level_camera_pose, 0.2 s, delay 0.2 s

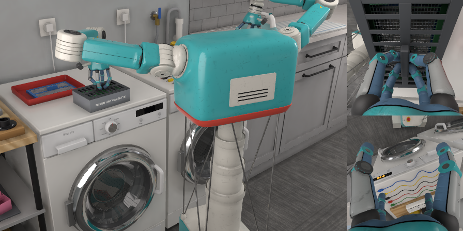R 351 462 1799, -19 98 -7, -91 -15 40, 126, tips 0 -72 124, 72 0 123, 0 72 123, -72 0 123. L -298 599 1538, 4 100 -1, -100 4 5, 15, tips 0 14 122, 15 0 123, 0 -15 123, -15 0 123. Base. Camera 674, 1 43 90, 100 -1 0
R588615700481598493409485540126t500500500i500500500m500500500r500500500 L425650635504600499400504505015t500500500i500500500m500500500r500500500 B500500500

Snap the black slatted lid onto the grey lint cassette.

Rt500500501r500500501 L426650635504600499400504504016t500502500i502500500m500498500r498500500
